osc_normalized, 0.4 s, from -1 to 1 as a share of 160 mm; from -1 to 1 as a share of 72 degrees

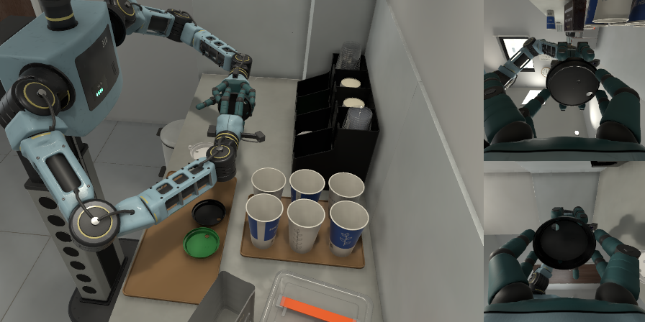R 450 47 234, -1 100 0, -1 0 -100, 83, tips 19 -49 131, 19 50 131, -19 51 132, -19 -50 131. L 435 69 226, 1 -100 1, 100 1 0, 112, tips 19 52 131, 19 -92 115, -19 -30 132, -19 60 131. Base. Camera 591 -845 855, -10 74 -67, 99 13 0

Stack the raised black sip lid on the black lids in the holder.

[0.000, 0.000, 0.000, 0.000, 0.000, 0.000, -0.72, -0.006, -0.035, 0.000, 0.000, 0.034, -0.001, 0.000, 0.026, 0.000, 0.000, -0.031, 0.000, 0.000, 0.000, 0.000, 0.000, 0.000, 0.000, -1.00, 0.000, 0.000, 0.000, 0.000, 0.000, 0.000, 0.000, 0.000, 0.000, 0.000, 0.000, 0.000, 0.000, 0.000, 0.000]
